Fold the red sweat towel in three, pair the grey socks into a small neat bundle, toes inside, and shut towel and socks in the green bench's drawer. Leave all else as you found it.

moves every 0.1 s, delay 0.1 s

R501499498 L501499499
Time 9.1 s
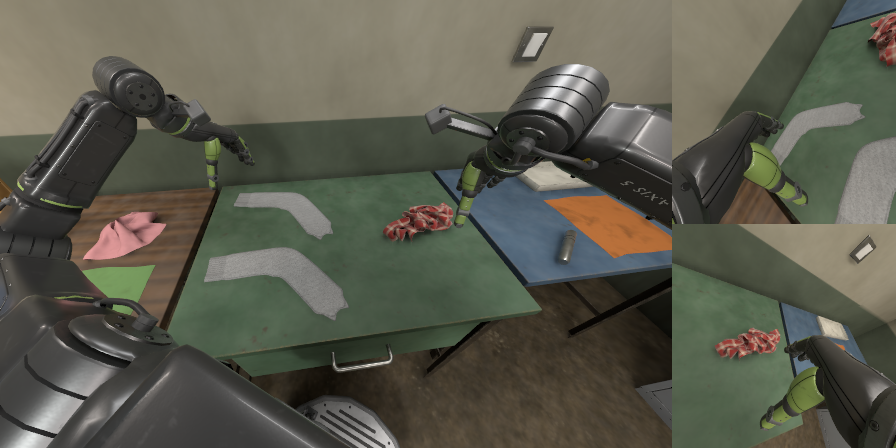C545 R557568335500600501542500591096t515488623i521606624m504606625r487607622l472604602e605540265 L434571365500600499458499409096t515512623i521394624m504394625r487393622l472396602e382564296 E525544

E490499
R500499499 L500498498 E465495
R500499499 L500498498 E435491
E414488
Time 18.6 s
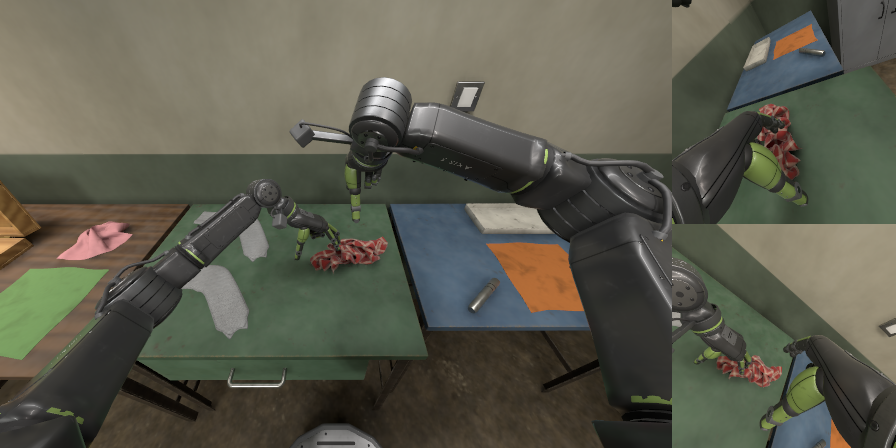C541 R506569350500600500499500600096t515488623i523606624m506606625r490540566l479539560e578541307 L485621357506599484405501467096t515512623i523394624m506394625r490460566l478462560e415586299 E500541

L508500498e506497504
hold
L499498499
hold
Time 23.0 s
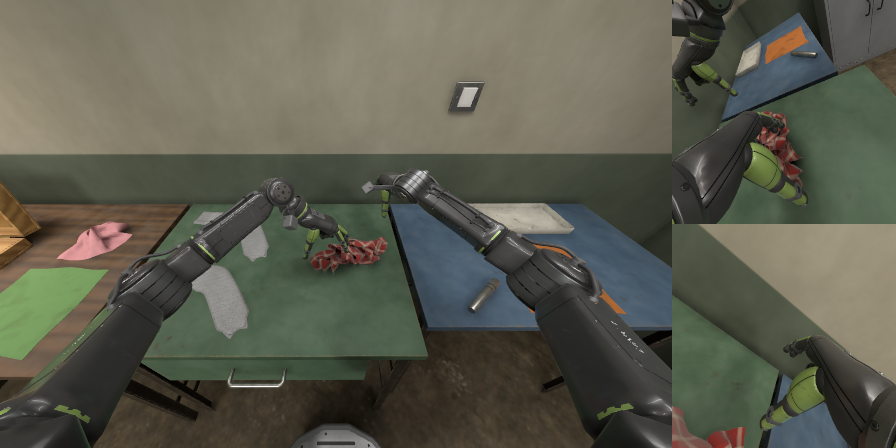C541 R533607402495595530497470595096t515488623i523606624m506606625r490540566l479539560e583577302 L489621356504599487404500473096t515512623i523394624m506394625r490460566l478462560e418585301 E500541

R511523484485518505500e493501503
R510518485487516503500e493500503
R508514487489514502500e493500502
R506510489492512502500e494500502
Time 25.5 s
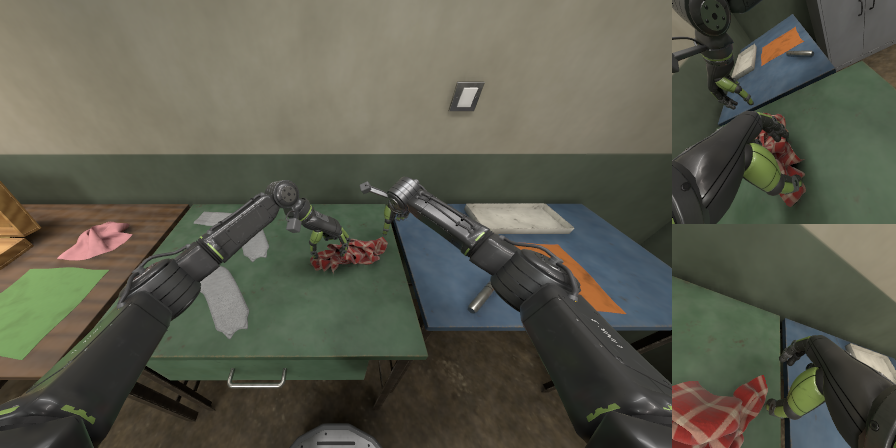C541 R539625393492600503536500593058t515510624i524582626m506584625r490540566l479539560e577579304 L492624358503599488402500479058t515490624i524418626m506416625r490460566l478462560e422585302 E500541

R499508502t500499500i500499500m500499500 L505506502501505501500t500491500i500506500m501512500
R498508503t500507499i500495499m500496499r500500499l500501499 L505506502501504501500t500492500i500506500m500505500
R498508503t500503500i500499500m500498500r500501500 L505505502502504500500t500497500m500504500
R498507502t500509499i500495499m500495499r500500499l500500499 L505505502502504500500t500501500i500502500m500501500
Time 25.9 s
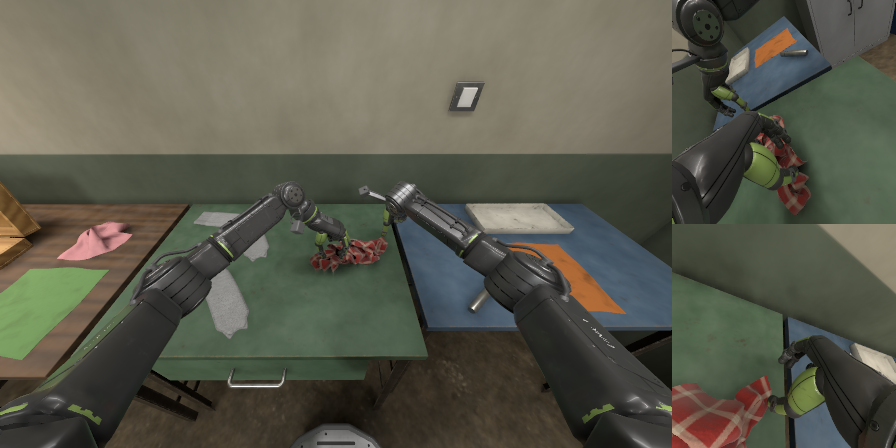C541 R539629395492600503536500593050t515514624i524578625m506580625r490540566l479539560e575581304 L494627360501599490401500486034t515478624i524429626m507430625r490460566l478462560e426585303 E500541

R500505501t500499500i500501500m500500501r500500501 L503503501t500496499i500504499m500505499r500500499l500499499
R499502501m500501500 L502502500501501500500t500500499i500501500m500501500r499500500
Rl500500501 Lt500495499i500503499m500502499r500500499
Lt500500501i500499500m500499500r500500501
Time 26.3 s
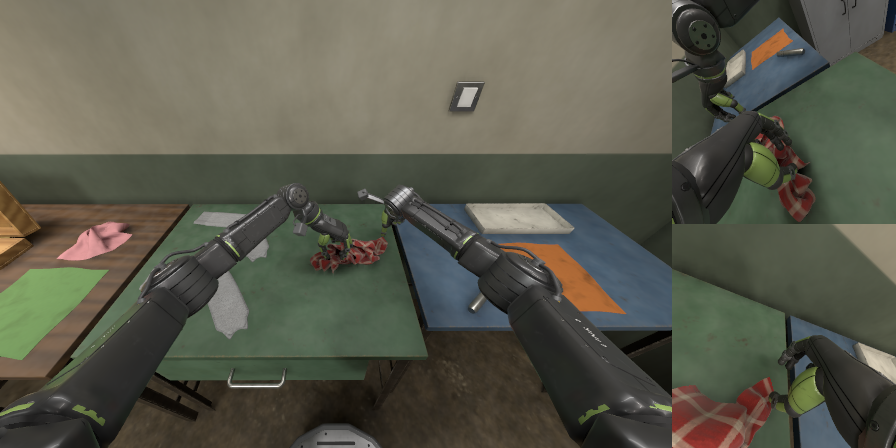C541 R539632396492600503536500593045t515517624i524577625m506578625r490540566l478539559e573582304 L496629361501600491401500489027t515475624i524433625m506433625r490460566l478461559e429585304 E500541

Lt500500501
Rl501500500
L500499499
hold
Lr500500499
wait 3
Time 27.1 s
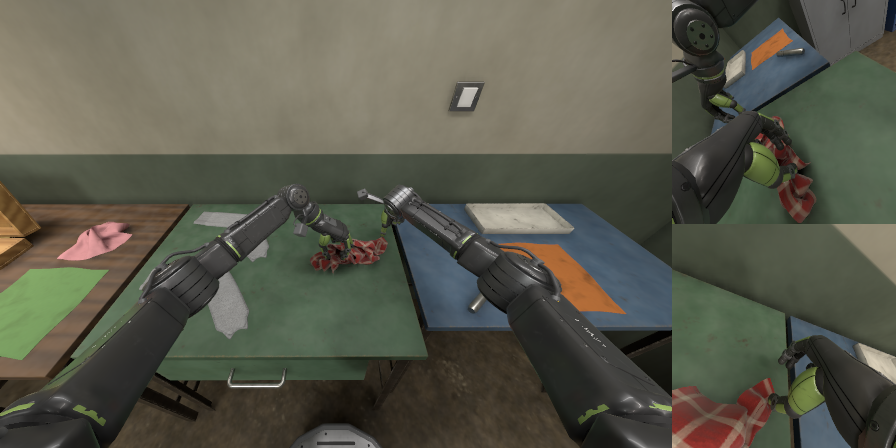C541 R539632396492600503536500593048t515515624i524578625m506579625r490540566l479539560e573582304 L496630361501600492401500490028t515475625i524432625m506432625r490460566l478461559e429585304 E500541

hold
L499498498
L499497497
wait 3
R499508498501501500500 L499509499500501500500
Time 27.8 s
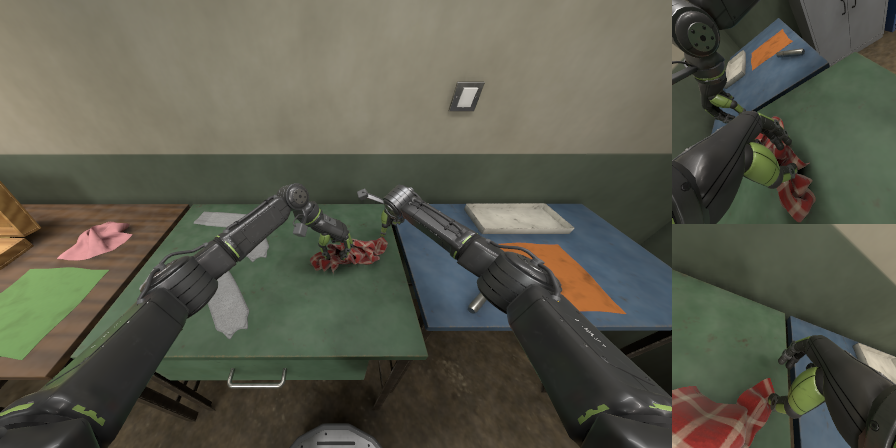C541 R539632396492600503536500593048t515515624i524578625m506579625r490540566l479539560e573582304 L496629360501600492401500489028t515475625i524432625m506432625r490460566l478461559e429585303 E500541

R499517498 L499520499
R499523497 L499529499
R500523498 L500530499500500500500
R500518498 L500524499
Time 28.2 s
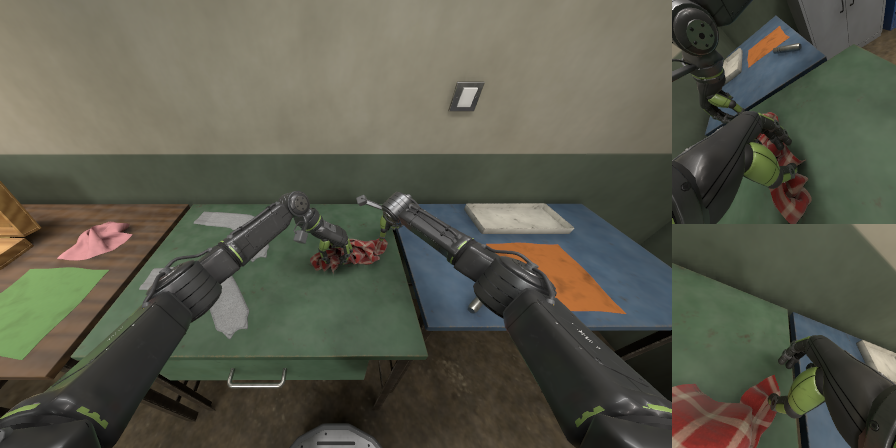C541 R538638396492600504537500593048t515515624i524578625m506579625r490540566l479539560e572584304 L496637361501600491400500490028t515475625i524432625m506432625r490460566l478461559e430588303 E500541

R499511498 L500515499
R499503499 L499507499500500500500
hold
Rm500500501 Lm500499501
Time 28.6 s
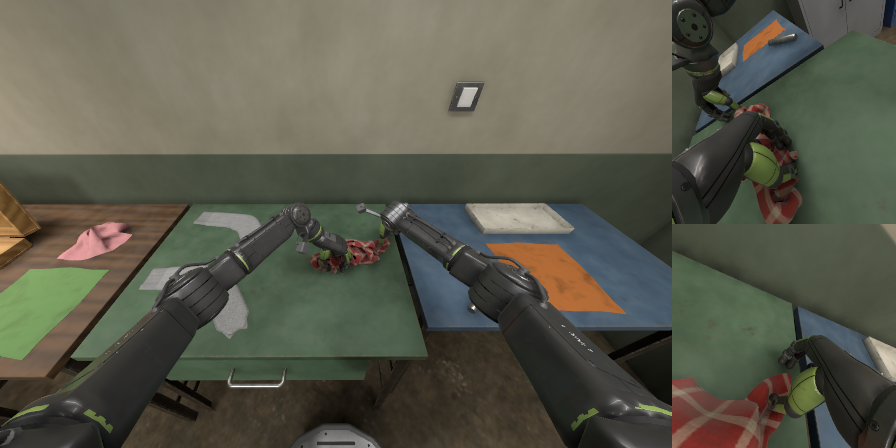C541 R538644396492600504537499593048t515515624i524578625m506578625r490540566l479539560e570587303 L496645361501600491400500490028t515475625i524432625m506432625r490460566l478461559e433591302 E500541

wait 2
R500502498
hold
R500503498
Lm500499501
R500504498m500501501 Lm500498501
R500504498500500500500
Rt500500501
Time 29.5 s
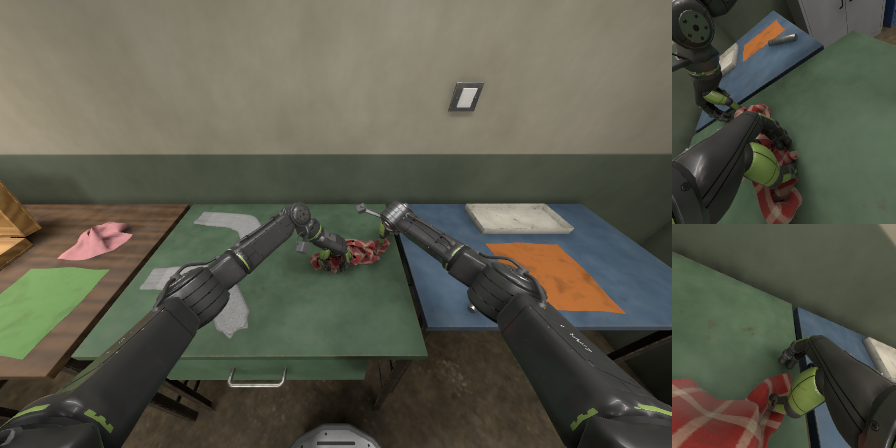C541 R538644397492600505537498593048t515515624i524578625m506578625r490540566l479539560e570587304 L496645361501600491400500490028t515475625i524432625m506432625r490460566l478461559e433591302 E500541

hold
hold
Rm501502501
hold
hold
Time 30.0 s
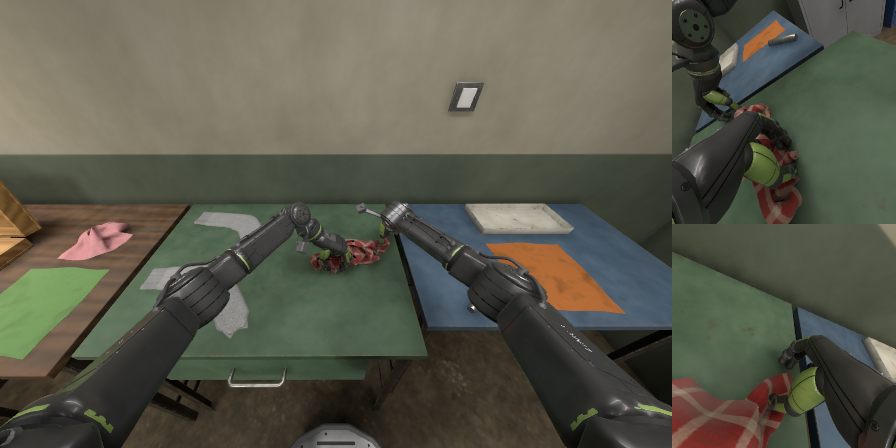C541 R538643397492600505537499593047t515515625i524578625m506578625r490540566l479539560e570587304 L496645361501600491400500490028t515475625i524432625m506432625r490460566l478461559e433591302 E500541

Rt500505499i500495500m500495500 Lt500494500i500504500m500505500
Rt500505500
Rt500505500i500495500 Lt500494500i500505500m500505500
Rt500504500i500496500m500495500 Lt500495500i500505500m500505500
Rt500505500i500496500m500495500 Lt500495500i500505500m500505500
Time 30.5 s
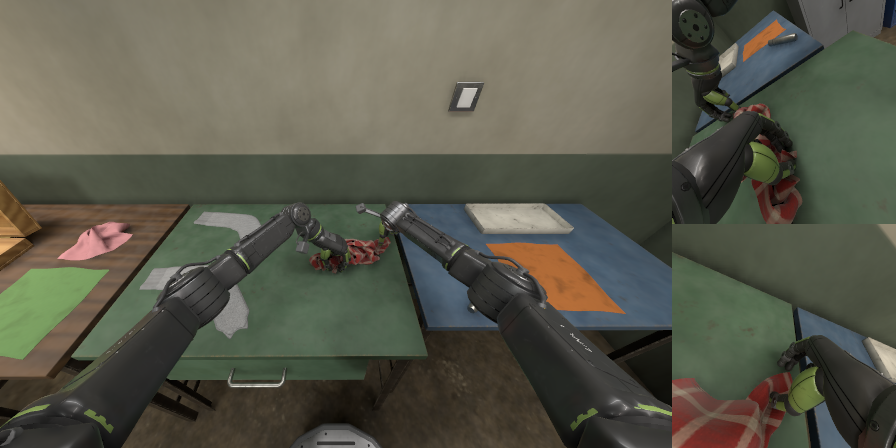C541 R538643397492600505537498593040t515518625i524572625m506574625r490540566l479539560e570587304 L496645361501600491400500491017t515469625i524437625m506437625r490460566l478461559e433591302 E500541

Ri500496500m500495500 Lt500495500i500505500m500505500
Rt500505500i500496500m500495500 Lt500495500i500505500m500505500
Rt500506500i500496500m500495500 Lt500495500i500505500m500504500
Ri500496500m500495500 Lt500495500i500505500m500504500
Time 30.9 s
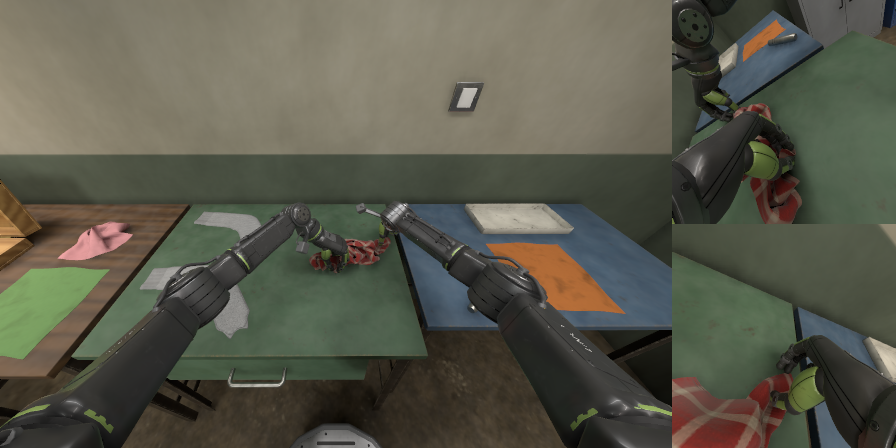C541 R538644397492600505537499593033t515520625i524567625m507568625r490540566l479539560e570587304 L496645361501600491400500491004t515463625i524443625m506444625r490460566l478461559e433591302 E500541

R501504498500500499500t500507499i500496500m500495500 Lt500494500i500505500m500504500
Rt500507499i500496500m500495500 Lt500493499i500506499m500505500
R501504499i500496500m500496500 L500500499t500492499i499506499m500505500
Rt500505500i500496500m500496500 Lt500496498i499504499m500501499
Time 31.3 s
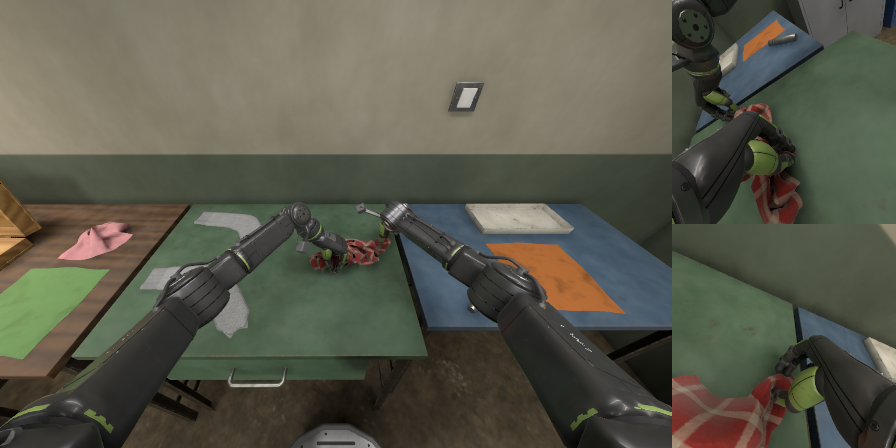C541 R538644397492600504536499593022t515526624i524562625m507562625r490540566l479539560e570587304 L496644361501600491400500491000t515461626i525448626m507446626r490460566l478461559e433590302 E500541

Ri500495500m500496500 Lt501484495i497507498m499506497r500500499l501500499
Rt500504500i500495500m500496500 Lt502473489i496512495m499511494r500500497l501500497
Rt500505500i500495500m500496500 Lt503466485i495515493m498515493
Rt500506500i500495500m500496500 Li496515493r500500497l501500498
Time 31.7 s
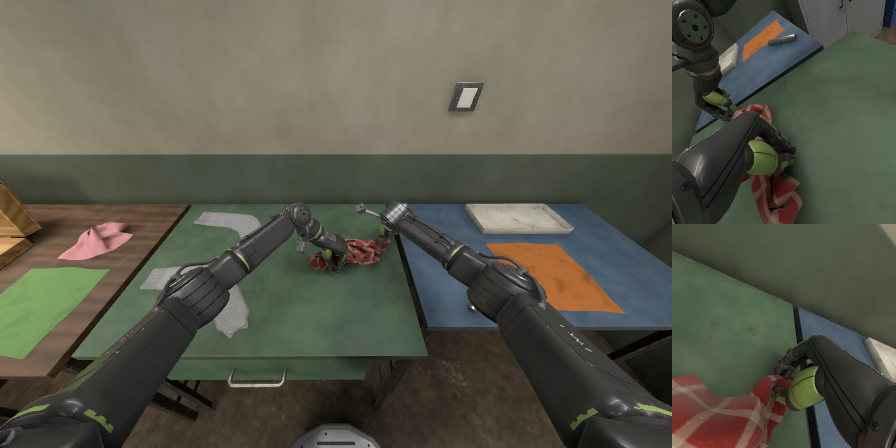C541 R538644397492600504536499593014t515528624i524556625m507558625r490540566l479539560e570587304 L496645361501600491400500491000t515460626i523449626m507447625r490460564l479460557e433591302 E500541

Rt500506500i500495500m500496501 Li498515493m496514492r500500497l500500498
Rt500506500i500495500m500496501 Ll500500498
Rt500506500i500494499m500495500 Lr500500497l500500498
Rt500506500m500495500 Lr500499497l500499498
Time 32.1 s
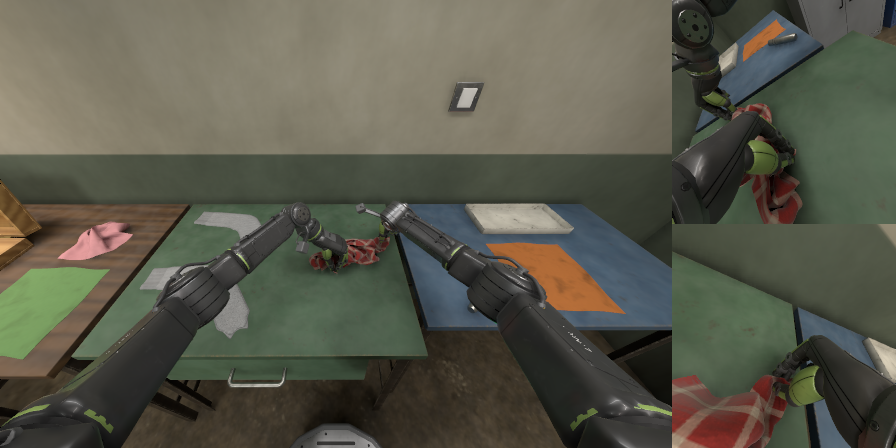C541 R538643397492600505536498593003t515534625i524551626m507553625r490540566l479539560e570587304 L496645361501600491400500490000t516460626i522450625m509447625r490460561l479460555e433591302 E500541

Rt500507500m500495500 Lm496514493l500499498
Rt500503499i499498499m500499500 Lr500499498l500499498
Rt501515495i497493497m499494497r500500498l500500499 Lt503467485r500499498
Rt502525490i495488495m498489494r500500497l500500497 Ll500499499
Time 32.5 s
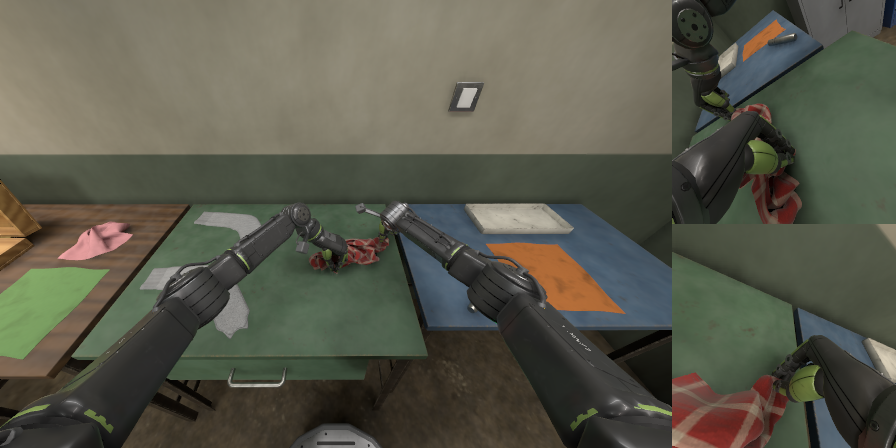C541 R538643397492600505536498593000t515536625i525549625m507550626r490540566l479539560e570587304 L496645361501600491400500491000t516459625i522450625m505449625r490459558l478459552e433591302 E500541

Rt503532486i494485493m498485492r500500497l501500497 Lr499499499l500499499
Rr500500497 Lr499499499
Rr500500497l501501497 Lr500498499
Rr500500497
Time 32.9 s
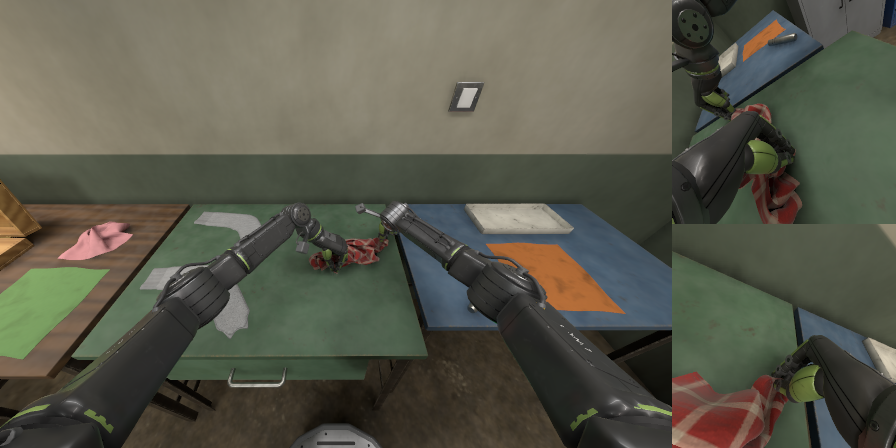C541 R538643397492600505536498593000t516538625i525548625m505548625r490540563l479539557e570587304 L496645361501600491400500490000t516459625i522449625m504450625r490458556l478458551e433591302 E500541

Rr500500497l500500498
Rr500500497l500500498
R501502498t502527488i494488494m499489493l500500498 L500498499t502471487i498513494m501510494
R501499498t502524490i495489495m499490494r500501498l500501498 L500494499t502474489i498512495m501509495
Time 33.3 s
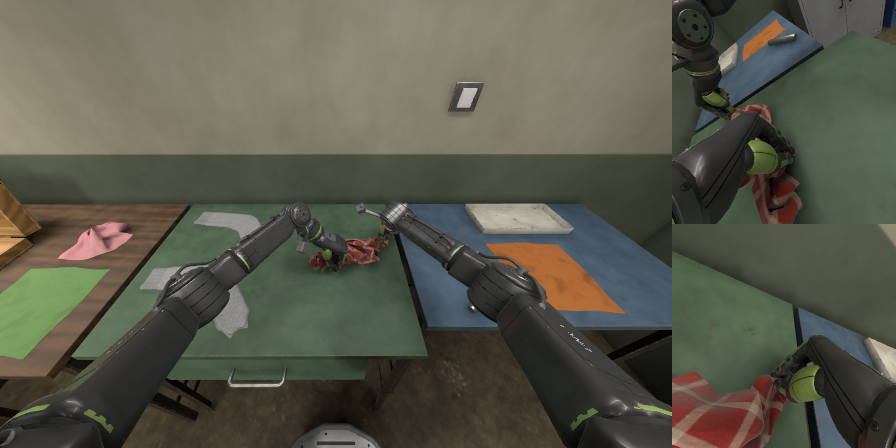C541 R538643397492600505537498593000t516538625i525548625m506548625r490540559l479540553e570587304 L496645361501600491400500490000t516459625i523449625m505450625r490457556l478458551e433591302 E500541

R501492498t502522491i495490496m499491495r500501498 L500488499t501476491i497510496m500508496
R501482498499500500500t501521492m498491495l500501499 L500480499t500478491m498508496
R501475499t501520493i494491497m498492496r499501499l500501499 L500476498t500479492i497509496m498507496
R500473498t502519493 L499475498t500480492
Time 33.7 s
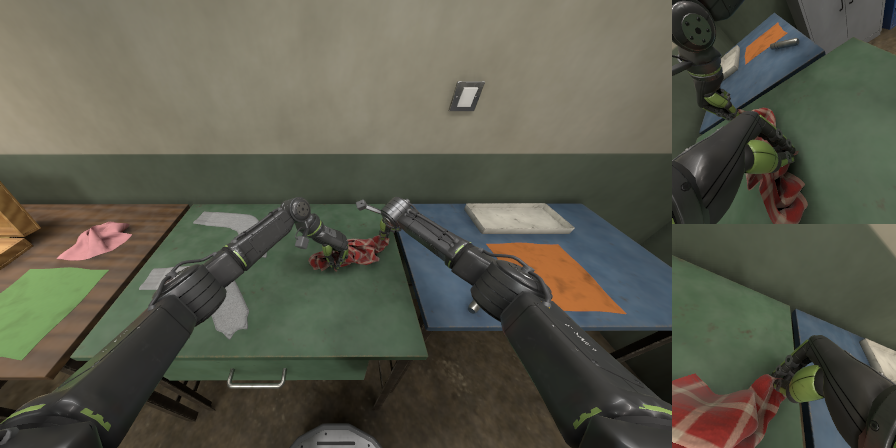C541 R538639396492600503537500593000t515538625i524548625m505548625r490541557l478541552e571586303 L496639360501600491400500490000t517459626i524449626m507449625r490457556l478458551e432589302 E500541

R500478498499500500500t502519493r500502499 L499478498i498509497m499507497
R500484499t502518493 L500484499t500481493
R500491499m501494496 L500491499i497508497
hold
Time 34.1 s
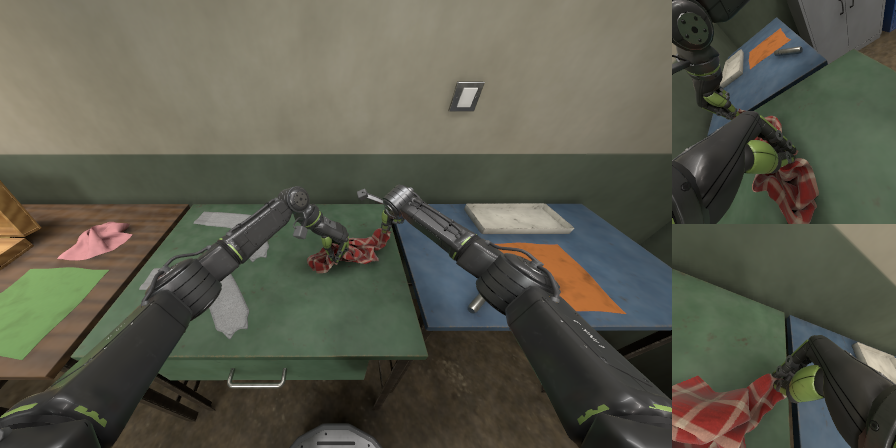C541 R539631396492600503537500593000t515538625i524548625m505547625r490543556l478542551e573582304 L496631361501600491400500490000t517459626i525450626m507449625r490457556l478458551e430587303 E500541

Rt502518494 Li497508497
Ri497492497
Rm499493497
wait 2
R500495497501500501500 L496495500500498499500
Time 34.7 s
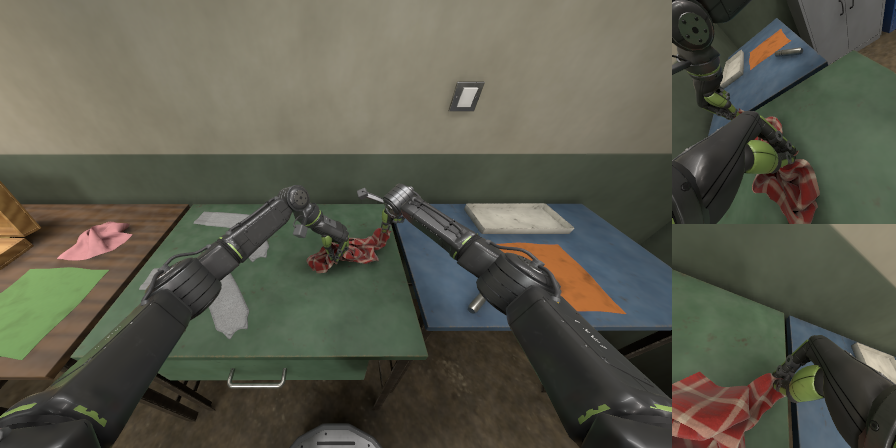C541 R539631396492600503537500593000t515538625i523549625m507548625r490543556l478541551e573582304 L496631361501600491400500491000t516459626i525450626m507449625r490457556l478458551e430586303 E500541

R499490494501500502500 L492490501499495499500
R497482490501499504500 L486484502497491498500e486494500
R496476488502498505500 L482477503495487497500
R496472486502498506500 L478473504495485496500
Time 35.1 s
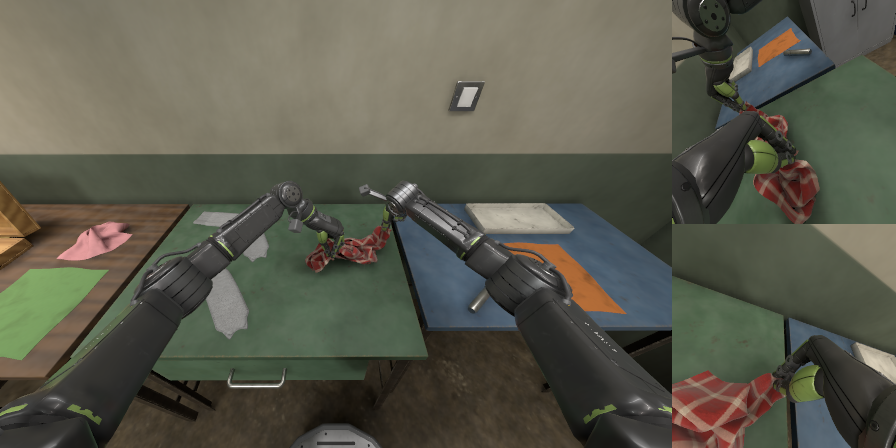C541 R538626393488599504536500593000t515538625i523549625m507548625r490543556l478541551e576582303 L492626361504599488402502481000t517459626i525450626m507449625r490457556l478458551e426585303 E500541

R496470485502498507500e518493495 L477472504494484495500
R496469485502498507500 L476472504494483495500
R496469485502498507500 L476471505494483496500
R496469485502498507500 L476470505494484496500
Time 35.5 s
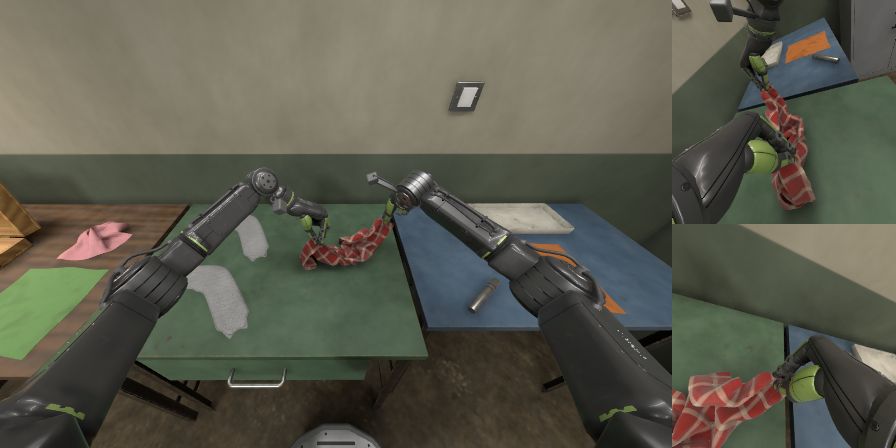C541 R536613388479597507533500594000t515538625i523549625m507548625r490543556l478541551e585580300 L482614364514597482410505457000t517459626i525451625m507449625r490457556l478458551e417583301 E500541

R496468485502498507500 L477469504494484496500
R496466485502498507500 L477466504494483496500
R496463485502498506500 L476464504494483496500
R496461485502498506500 L476462504495484496500
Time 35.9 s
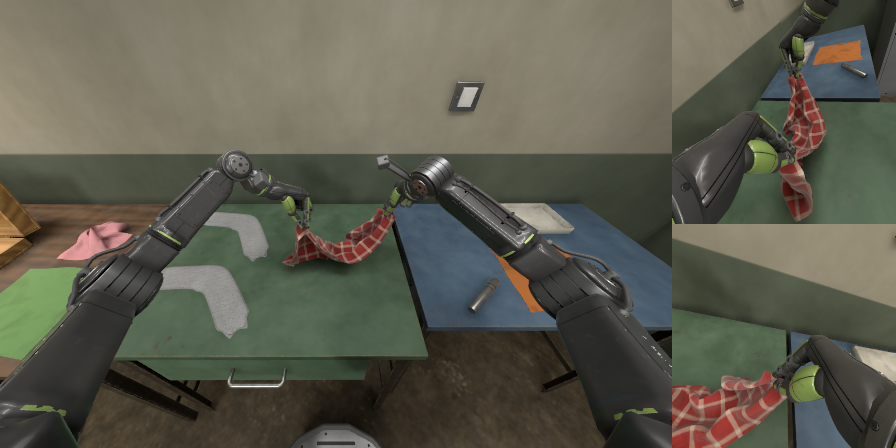C541 R534600382468594509530501595000t515538625i523549625m507548625r490543556l478541551e591578298 L473601366525594478423505436000t517459626i524451625m507449625r490457556l478458551e409579299 E500541

R497461485502498507500 L476461504495484496500
R497461485502498507500e508488498 L476460504494483495500e486481498
R496461485502498507500e507487499 L477461504494484495500
R496463486502498507500 L478463504495485496500
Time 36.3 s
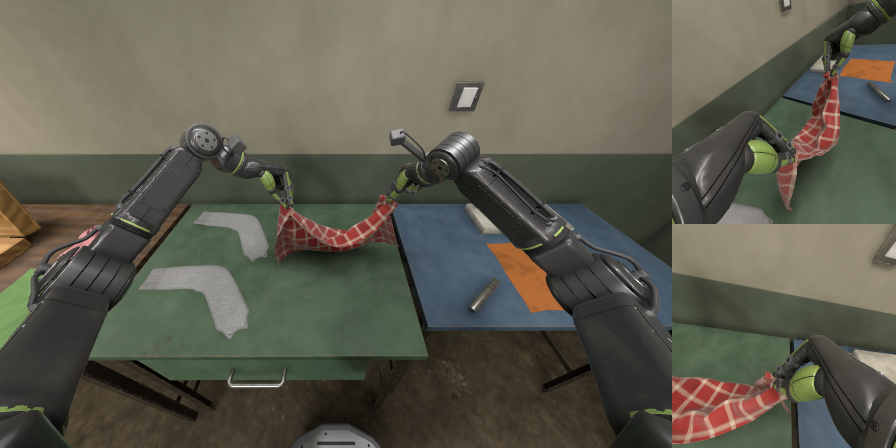C541 R532583376459591512528500596000t515538625i523549625m507548625r490543556l478541551e595574297 L463584368537590478442504419000t517459626i524451625m507449625r490457556l478458551e402573298 E500541

R497467487502498506500 L480467503495486497500
R498474490501499504500 L485474502496489498500
R499483493500499502500 L491483501497493498500
R499492496 L496492500499497499500
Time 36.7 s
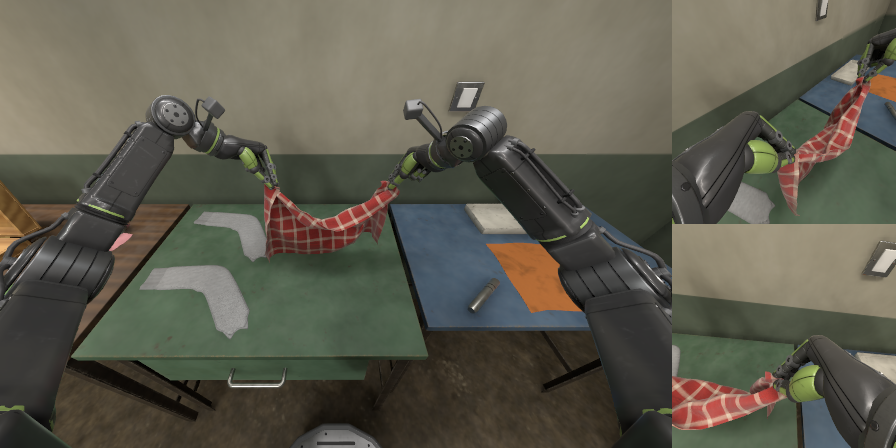C541 R531571372452587512526500597000t515538625i523549625m507548625r490543556l478541551e597570297 L456572370544587479457500410000t517459626i524451625m507449625r490457556l478458551e398566297 E500541

R500497498500499501500 L499497499
hold
hold
hold
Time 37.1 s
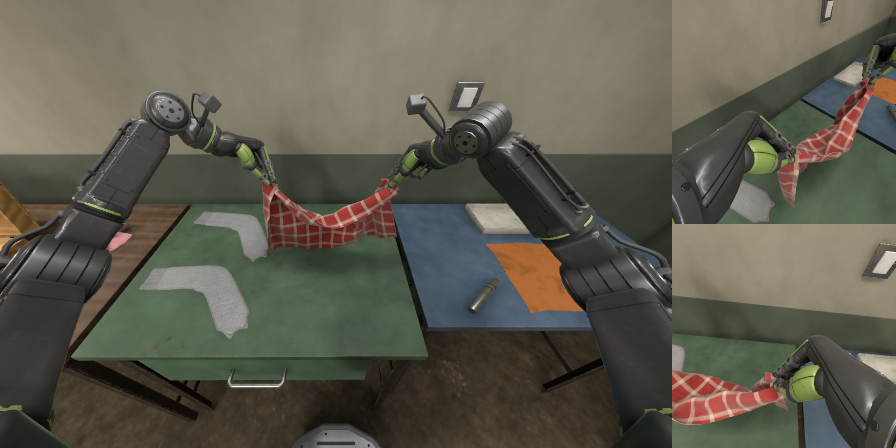C541 R531570371451586512525501597000t515538625i523549625m507548625r490543556l478541551e597569297 L455571370545587480459500409000t517459626i524451625m507449625r490457556l478458551e398565297 E500541

hold
hold
L501499499
hold
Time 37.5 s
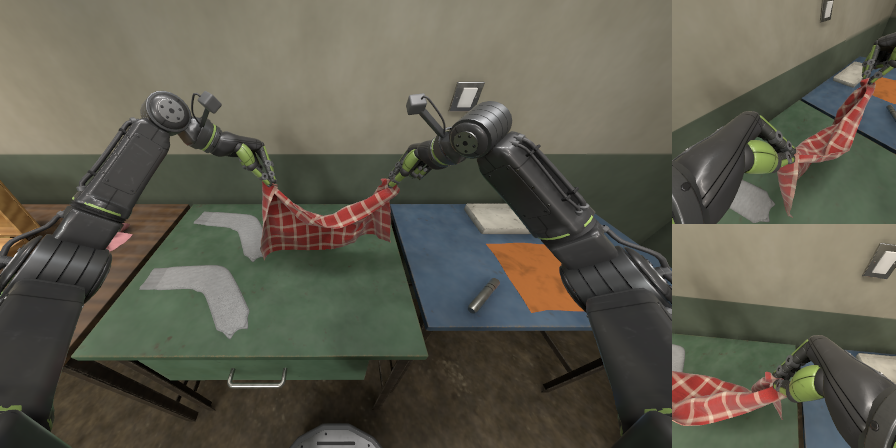C541 R531570371451586512525501597000t515538625i523549625m507548625r490543556l478541551e597569297 L455571370545587480459500409000t517459626i524451625m507449625r490457556l478458551e398565297 E500541

R500499499
hold
hold
hold
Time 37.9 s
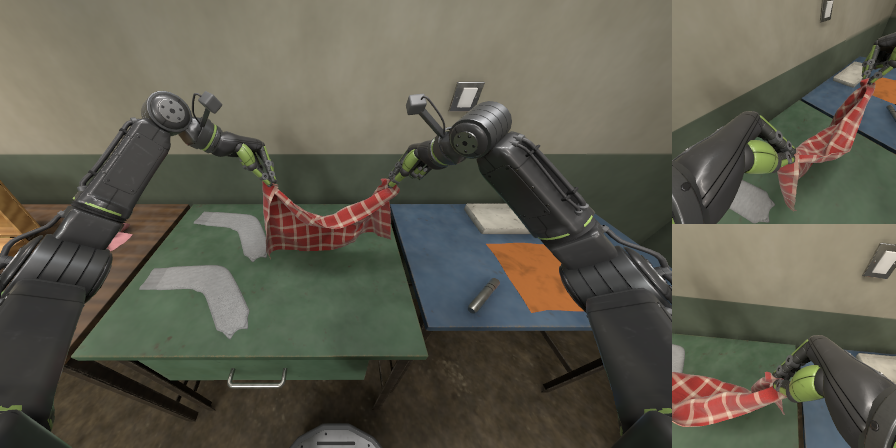C541 R531570371451586512525501597000t515538625i523549625m507548625r490543556l478541551e597569297 L455571370545587480459500409000t517459626i524451625m507449625r490457556l478458551e398565297 E500541

hold
hold
hold
hold
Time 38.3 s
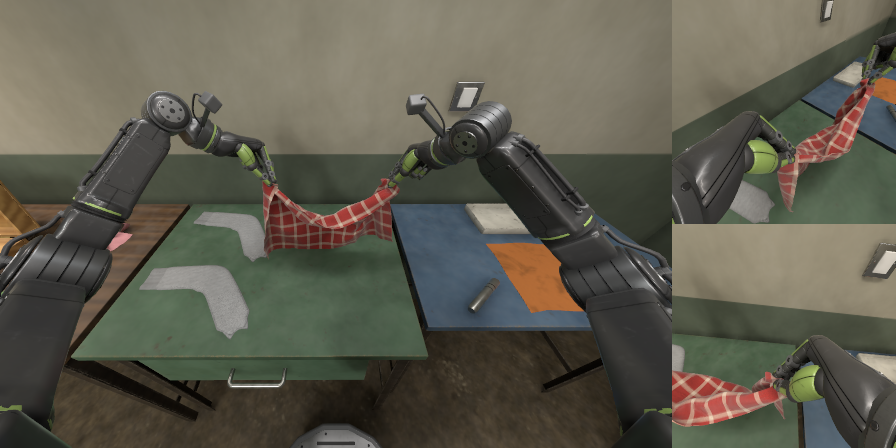C541 R531570371451586512525501597000t515538625i523549625m507548625r490543556l478541551e597569297 L455571370545587480459500409000t517459626i524451625m507449625r490457556l478458551e398565297 E500541

hold
hold
hold
hold
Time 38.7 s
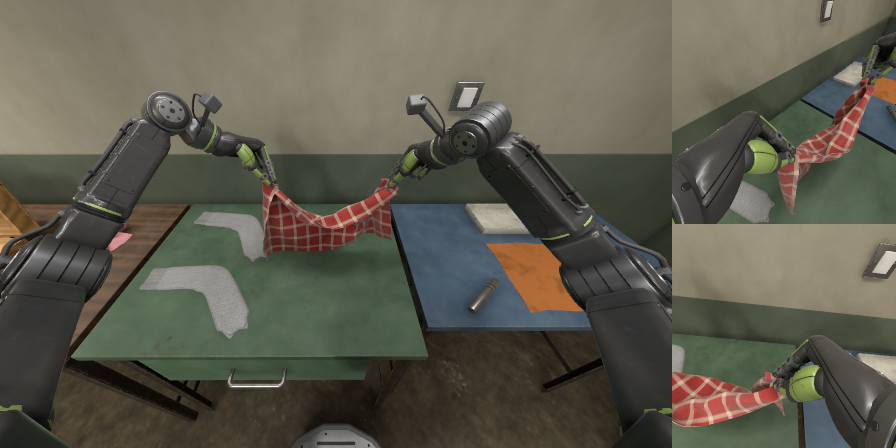C541 R531570371451586512525501597000t515538625i523549625m507548625r490543556l478541551e597569297 L455571370545587480459500409000t517459626i524451625m507449625r490457556l478458551e398565297 E500541

hold
hold
hold
hold
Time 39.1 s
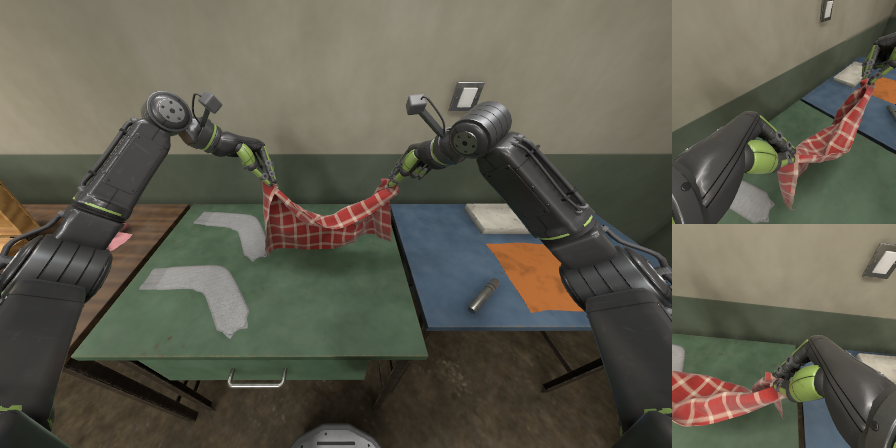C541 R531570371451586512525501597000t515538625i523549625m507548625r490543556l478541551e597569297 L455571370545587480459500409000t517459626i524451625m507449625r490457556l478458551e398565297 E500541

hold
hold
hold
hold
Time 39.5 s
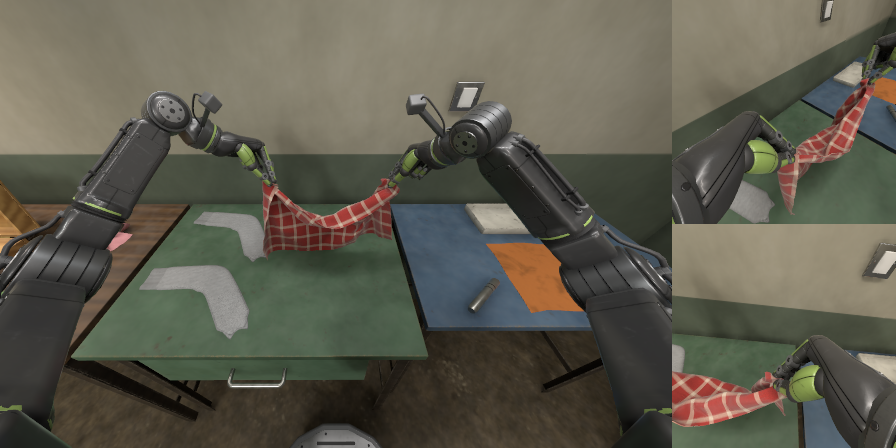C541 R531570371451586512525501597000t515538625i523549625m507548625r490543556l478541551e597569297 L455571370545587480459500409000t517459626i524451625m507449625r490457556l478458551e398565297 E500541

hold
hold
hold
hold
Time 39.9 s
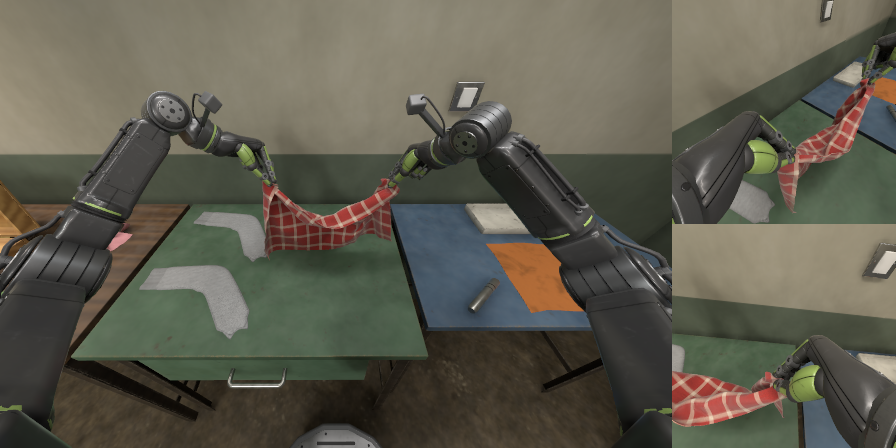C541 R531570371451586512525501597000t515538625i523549625m507548625r490543556l478541551e597569297 L455571370545587480459500409000t517459626i524451625m507449625r490457556l478458551e398565297 E500541

hold
hold
hold
R502500499501499500500 L497501498500497500500
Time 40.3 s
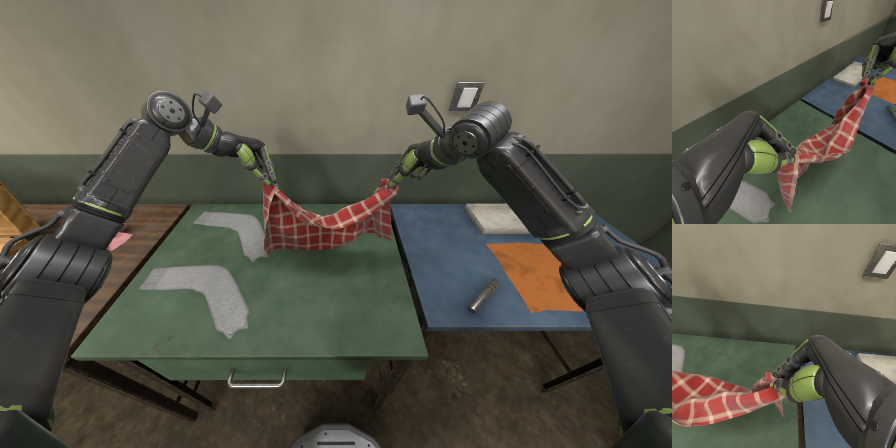C541 R531570371451586512525501597000t515538625i523549625m507548625r490543556l478541551e597569297 L455571370545587480459500409000t517459626i524451625m507449625r490457556l478458551e398565297 E500541

R504502499501497500500 L494503498500494500500
R507505499500494500500 L489505498500489500500
R510508499500491500500 L484507497500485500500
R512510499501490500500 L481509497500483499500
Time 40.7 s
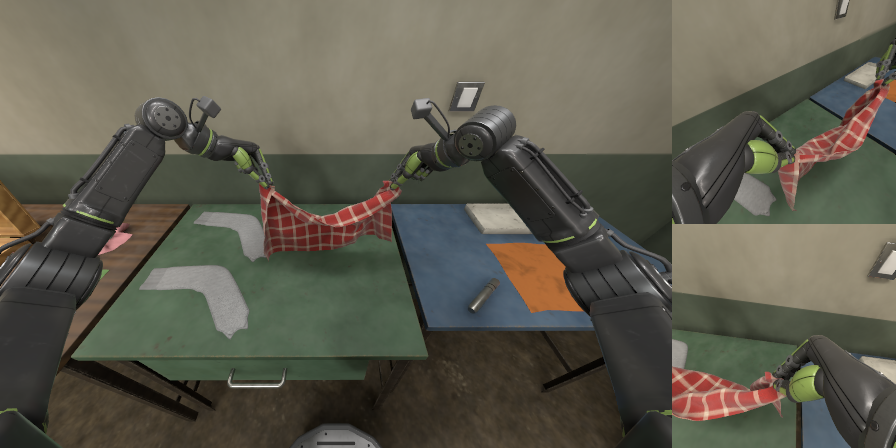C541 R533572371451587509518500598000t515538625i523549625m507548625r490543556l478541551e598570295 L452573370547587485470500405000t517459626i524451625m507449625r490457556l478458551e395567294 E500541

R512511499501489500500 L481511497500482499500
R511513497500490500500 L483514495500483500500
R509518494500492500500 L486519491500486500500
R506527487500495500500 L490527486500491500500
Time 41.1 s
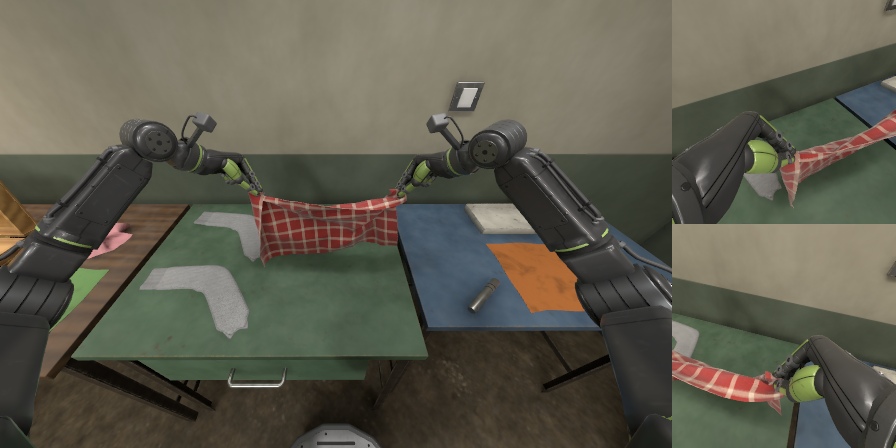C541 R537577371450587502504500600000t515538625i523549625m507548625r490543556l478541551e602573292 L444579369550587497494500400000t517459626i524451625m507449625r490457556l478458551e387570287 E500541

R504534480500497500500 L495534481500495500500
R502538476 L498538477e484512475
R501539474e516514475 L500540474
R500539471 L500539471
